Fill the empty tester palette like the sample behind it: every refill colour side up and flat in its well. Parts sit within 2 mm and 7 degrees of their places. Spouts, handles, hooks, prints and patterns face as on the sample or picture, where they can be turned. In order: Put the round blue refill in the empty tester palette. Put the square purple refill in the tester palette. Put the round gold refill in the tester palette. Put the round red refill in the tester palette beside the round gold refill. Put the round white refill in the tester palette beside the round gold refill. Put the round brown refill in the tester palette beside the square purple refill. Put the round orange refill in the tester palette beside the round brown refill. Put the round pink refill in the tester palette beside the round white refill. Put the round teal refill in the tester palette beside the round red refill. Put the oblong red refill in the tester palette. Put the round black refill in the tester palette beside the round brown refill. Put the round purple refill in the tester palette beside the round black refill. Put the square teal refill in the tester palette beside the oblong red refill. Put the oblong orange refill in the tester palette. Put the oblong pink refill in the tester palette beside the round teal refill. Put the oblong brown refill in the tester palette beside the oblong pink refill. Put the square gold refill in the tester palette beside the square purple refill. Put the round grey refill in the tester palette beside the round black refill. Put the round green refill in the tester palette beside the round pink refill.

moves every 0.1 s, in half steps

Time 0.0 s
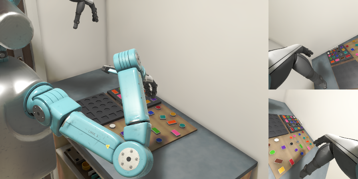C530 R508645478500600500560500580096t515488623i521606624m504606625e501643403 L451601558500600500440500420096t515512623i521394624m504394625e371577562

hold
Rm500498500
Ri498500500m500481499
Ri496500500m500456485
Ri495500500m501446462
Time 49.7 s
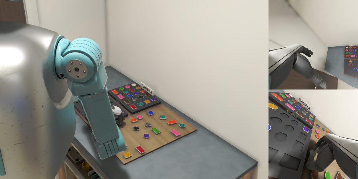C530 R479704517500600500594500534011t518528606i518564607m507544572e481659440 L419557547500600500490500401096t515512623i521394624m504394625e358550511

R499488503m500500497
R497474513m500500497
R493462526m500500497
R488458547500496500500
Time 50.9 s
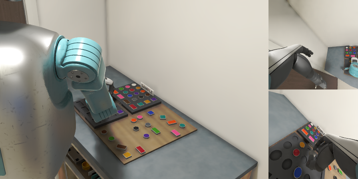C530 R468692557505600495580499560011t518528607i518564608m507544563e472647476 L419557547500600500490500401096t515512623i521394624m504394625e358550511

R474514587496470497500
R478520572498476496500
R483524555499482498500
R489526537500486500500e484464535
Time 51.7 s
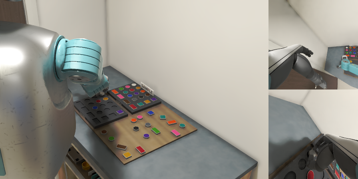C530 R463699575509599494565499576011t518528607i518564608m507544563e465633491 L419557547500600500490500401096t515512623i521394624m504394625e358551511

hold
hold
hold
R501504497503500501500
R502508495504500503500
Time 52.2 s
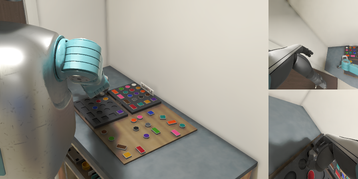C530 R463699575508600495565498576011t518528607i518564608m507544563e465633491 L419557547500600500490500401096t515512623i521394624m504394625e358550511

R500508496502500504500
R500506500
R498506501
R497504504
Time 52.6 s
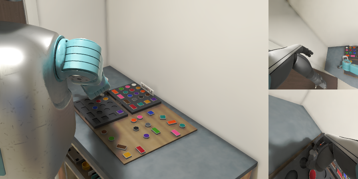C530 R463700575507600495565499576011t518528607i518564608m507544563e465634490 L419557547500600500490500401096t515512623i521394624m504394625e358550511

R497502504
R500504500
R500504500e505496502
Re508496503
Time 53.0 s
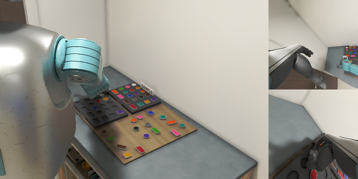C530 R463701575507600496565499576011t518528607i518564608m507544563e465634490 L419557547500600500490500401096t515512623i521394624m504394625e358550511

hold
R502502499
hold
hold
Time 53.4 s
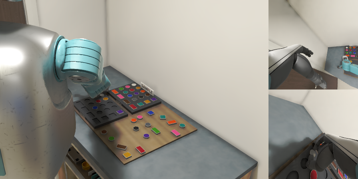C530 R463701575507600496565499576011t518528607i518564608m507544563e466633491 L419557547500600500490500401096t515512623i521394624m504394625e358550511

hold
R500500500503500501500t500503498i501495498m500501500
R500500500504500504500t500501499i500498499
R501500497504500504500t500499500i500501500m500499500
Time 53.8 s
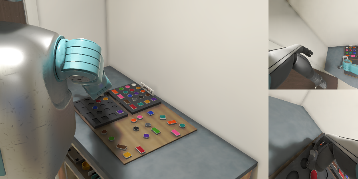C530 R463701575506600497565498576011t518528607i518565608m507545563e467634490 L419557547500600500490500401096t515512623i521394624m504394625e358551511

R501496497504500504500t500498500m500499500
R501490497t500497500i500502500
R502482490t499497500i499505500m500500504
R502474472m500500506
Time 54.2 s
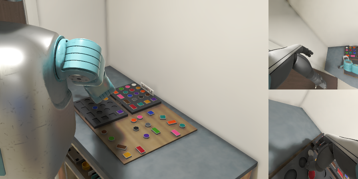C530 R463698573504600499565498576016t517525606i517568608m507544565e470637487 L419557547500600500490500401096t515512623i521394624m504394625e358551511

R505470448500498500500m500499507
R511472423498496501500m500500506
R512478404498494501500m500500505e566544422
R513486393501492502500e569538414
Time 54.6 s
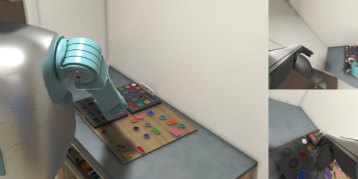C530 R465693557503600500562498578017t517524606i517570608m507543573e481646475 L419557547500600500490500401096t515512623i521394624m504394625e358550511

R513494388499490503500e566530409
R515500387498488501500e563522408
R515502387498486501500e563514408
R513506388499484503500e563504406
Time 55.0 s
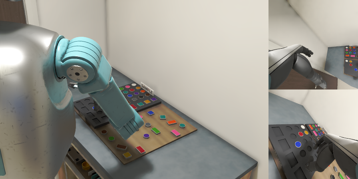C530 R468693533502600500555499583017t517524606i517570608m507543574e495651456 L419557547500600500490500401096t515512623i521394624m504394625e358551511

R512510391499484503500e560494405
R513516397499484503500e554486412
R512518407499488503500e548480422
R510520426498490501500
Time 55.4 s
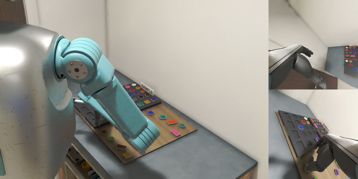C530 R470695513500600500546499589017t517524606i517570608m507543574e507648437 L419557546500600500490500401096t515512623i521394624m504394625e358550511

R506522445498492501500
R504522464
R502518481500498500500
R501512493500498500500
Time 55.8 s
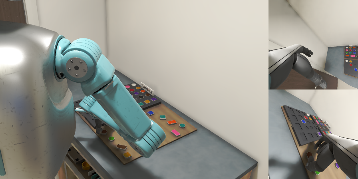C530 R471699506500600500544500590017t517524606i517570608m507543574e510646430 L419557547500600500490500401096t515512623i521394624m504394625e358550511

hold
hold
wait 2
R500506500
R500514500
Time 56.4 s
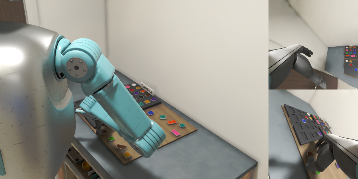C530 R471701506500600500543500590017t517524606i517570608m507543574e510646429 L419557547500600500490500401096t515512623i521394624m504394625e358550511

R500520500
R500520500
R500514500
R500508500
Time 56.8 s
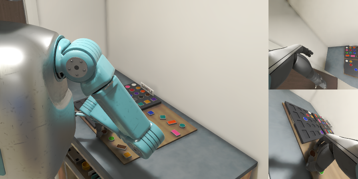C530 R471704506500600500543500590017t517524606i517570608m507543574e509647429 L419557547500600500490500401096t515512623i521394624m504394625e358550511

R500504500
hold
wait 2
Rt501505500i501495500
hold
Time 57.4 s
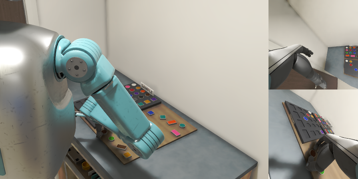C530 R471704506500600500543500590015t517526606i517569608m507543574e509647429 L419557547500600500490500401096t515512623i521394624m504394625e358550511

Ri501495500
Ri500495500
Rt499498499i500498499
Rt500501499i501497498m500500499
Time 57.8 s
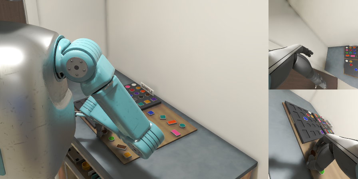C530 R471704506500600500543500590011t518528607i517565609m507543574e509647429 L419557547500600500490500401096t515512623i521394624m504394625e358550511

Rt500504498i501496497m500500497
hold
R501494502t501506498i501494498m500500497
R500486504m500500497
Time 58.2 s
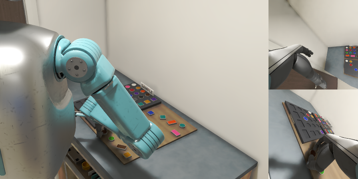C530 R471704506500600500543500590011t518528607i518564607m507543571e509647429 L419557547500600500490500401096t515512623i521394624m504394625e358550511

R503474514m500500497
R507462532500498500500m500500497
R512458559499496498500
R515464584500492496500m500500497e502496566
